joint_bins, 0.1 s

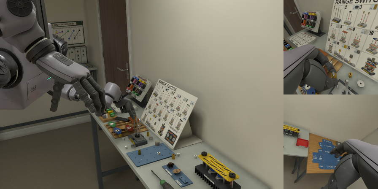R joints 33 99 135 -87 80 -135, 325 -310 514, 0 0 -100, 100 0 0, 96, tips 15 -12 123, 26 105 124, 5 106 125, -16 106 122, -40 102 103. L joints -32 39 123 -7 -81 125, 326 487 135, 40 -6 -91, 2 -100 7, 2, tips 15 -33 125, 21 -56 126, 5 -44 67, -12 -41 59, -27 -39 54. Torso joints 683. Base. Camera 554 -887 752, -12 94 -33, 99 11 -4

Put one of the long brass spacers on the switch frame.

128 129 128 128 127 128 255 128 128 128 128 128 128 128 128 128 128 128 128 128 128 128 131 119 118 122 136 124 0 128 128 128 128 128 128 128 128 128 128 128 128 128 128 128 128 128 128 128
